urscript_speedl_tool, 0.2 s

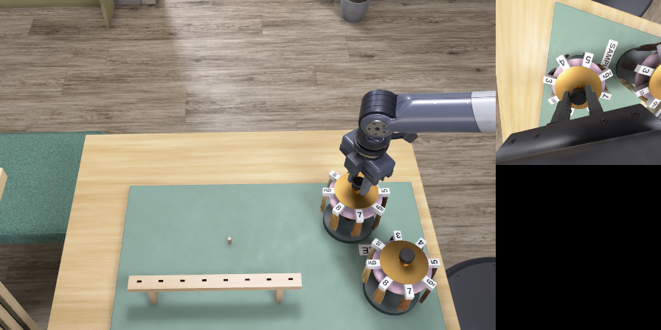R 239 970 679, 0 100 1, 55 1 -84, 29. Base. Camera 1144, 0 80 60, 100 0 0

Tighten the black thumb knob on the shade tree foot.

speedl(in_tool([0.000, 0.000, 0.000, 0.01, 0.00, 0.69]), a=5)
rq_move(199)
set_base([0.000, 0.000, 0.00])
